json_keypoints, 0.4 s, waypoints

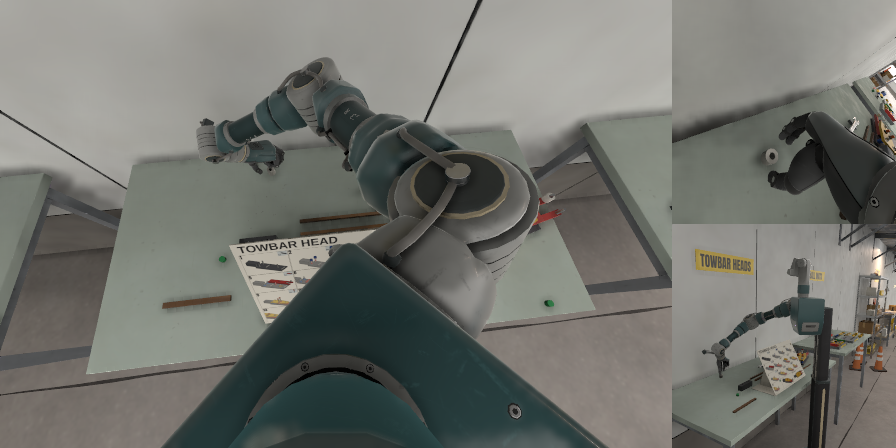R 566 -255 49, -2 -1 -100, -21 -98 1, 51, tips 15 14 124, 23 80 126, 7 79 125, -10 40 66, -21 40 59. Base. Head -49 69. Camera 91 -46 726, 23 -27 -93, -76 -65 0
{"arm": {"points": [568.2, -253.7, 168.6, 573.4, -220.3, 48.1, 558.7, -289.5, 49.0], "thumb": [14.9, 13.9, 124.3], "index": [23.3, 79.8, 125.6], "middle": [6.8, 79.4, 125.1], "ring": [-10.2, 39.8, 66.0], "little": [-21.3, 39.6, 59.1]}, "base": [0.0, 0.0, 0.000], "head": [-0.859, 1.200]}

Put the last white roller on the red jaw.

{"arm": {"points": [570.5, -255.1, 157.2, 574.8, -225.7, 36.9, 561.9, -286.7, 37.7], "thumb": [14.9, 19.3, 124.3], "index": [23.3, 75.3, 125.7], "middle": [6.8, 74.9, 125.1], "ring": [-10.3, 39.8, 66.0], "little": [-21.8, 39.6, 59.3]}, "base": [-0.4, -0.4, -0.001], "head": [-0.847, 1.200]}
